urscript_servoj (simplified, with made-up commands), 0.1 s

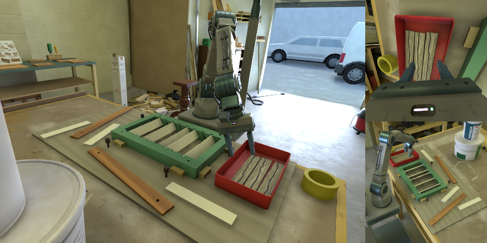R joints -38 28 -5 100 29 44 2, 482 369 102, 0 36 -93, 21 -91 -36, 58. Torso joints 503. Base. Camera 1097 546 463, -76 -52 -40, -58 81 4
servoj([-0.6591, 0.4834, -0.0815, 1.7392, 0.5080, 0.7751, 0.0394])
rq_move(120)
set_torso([0.503])
set_base([0.000, 0.000, 0.0000])

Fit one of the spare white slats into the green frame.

servoj([-0.6310, 0.5317, -0.0723, 1.6462, 0.4337, 0.8318, -0.0790])
rq_move(121)
set_base([0.000, 0.000, -0.0003])
